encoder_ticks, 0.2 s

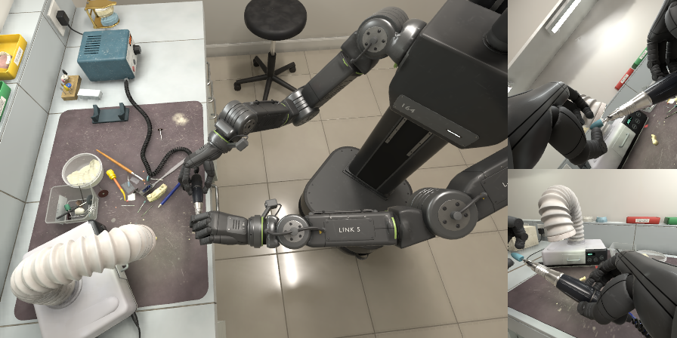R joints 15 20 15 110 22 -63 46, 594 -352 91, 60 41 -69, 71 -66 23, 22, tips 13 23 104, 18 57 105, 3 58 105, -11 56 102, -23 57 92. L joints 72 -16 -76 35 -12 3 66, 671 -267 135, 56 -53 -63, -27 60 -75, 7, tips 15 -25 91, 15 -54 92, 5 -36 61, -9 -34 53, -18 -33 49. Torso joints 613. Camera 720 -81 753, -35 -27 -90, -63 78 1
2219,2279,2214,3300,2303,1333,2575,22,13,23,104,18,57,105,3,58,105,-11,56,102,-23,57,92,2867,1865,1186,2446,1906,2079,2794,7,15,-25,91,15,-54,92,5,-36,61,-9,-34,53,-18,-33,49,613

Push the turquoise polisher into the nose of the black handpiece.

2219,2280,2214,3301,2303,1332,2575,7,13,46,95,18,45,102,4,54,104,-10,52,101,-24,55,92,2879,1879,1173,2451,1915,2085,2807,14,14,-21,91,14,-58,92,5,-36,61,-9,-34,55,-17,-33,49,614
